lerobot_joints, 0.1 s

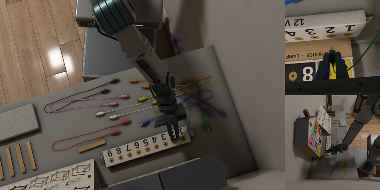R joints -12 44 21 116 27 -38 151, 621 276 79, 78 25 -58, -31 95 0, 10. Torso joints 489. Camera 726 166 1309, -21 -1 -98, -3 100 -1
{"j1.pos": -12.2, "j2.pos": 43.8, "j3.pos": 21.3, "j4.pos": 116.5, "j5.pos": 27.1, "j6.pos": -38.4, "j7.pos": 151.4, "grip.pos": 10, "t1.pos": 488.9}

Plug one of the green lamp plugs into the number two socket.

{"j1.pos": -12.1, "j2.pos": 46.1, "j3.pos": 21.3, "j4.pos": 115.5, "j5.pos": 26.1, "j6.pos": -39.6, "j7.pos": 151.6, "grip.pos": 0, "t1.pos": 488.9}
